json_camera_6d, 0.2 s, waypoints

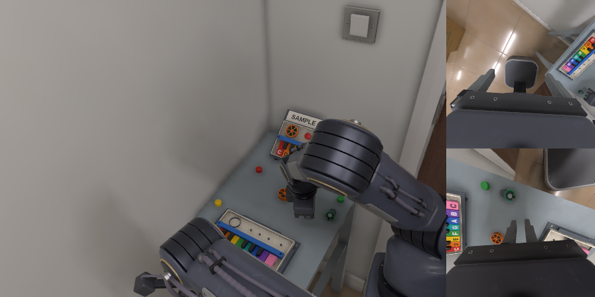R 228 169 1016, 26 58 77, -17 81 -56, 17. L -9 293 628, 12 73 68, 13 -69 71, 110. Base. Camera 901, -12 -73 -68
{"right": {"position": [0.228, 0.169, 1.016], "rotation": [0.950, -0.015, -0.311, -0.169, 0.813, -0.557], "gripper": 0.017}, "left": {"position": [-0.009, 0.293, 0.628], "rotation": [-0.984, -0.004, 0.181, 0.134, -0.686, 0.715], "gripper": 0.110}, "base": [0.000, 0.000, 0.000]}

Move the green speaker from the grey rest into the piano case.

{"right": {"position": [0.275, 0.162, 1.021], "rotation": [0.966, -0.094, -0.241, -0.047, 0.852, -0.521], "gripper": 0.017}, "left": {"position": [-0.009, 0.293, 0.628], "rotation": [-0.984, -0.006, 0.180, 0.134, -0.686, 0.715], "gripper": 0.110}, "base": [0.000, 0.000, 0.000]}
